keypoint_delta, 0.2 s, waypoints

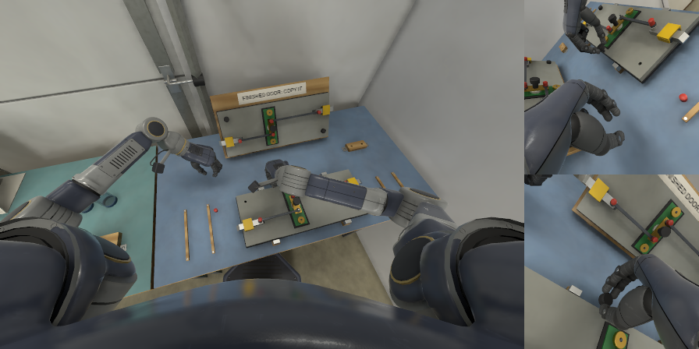R 39 601 315, 0 100 1, -25 -1 97, 15, tips 15 31 124, 24 60 125, 6 60 126, -10 43 56, -22 42 51. L -200 584 343, 0 100 0, -100 0 0, 22, tips 15 -29 125, 24 -65 125, 7 -65 125, -10 -40 66, -21 -39 59. Base. Head 0 60. Camera 692, 0 87 50, 100 0 0

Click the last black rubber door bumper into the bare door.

R449501471496500513503500485t500509498i499495498m500495498r500500500l500500500 L500500500496500500505500500t500500500i501500500m500500500r500500500l499500500 B500500500 E500499
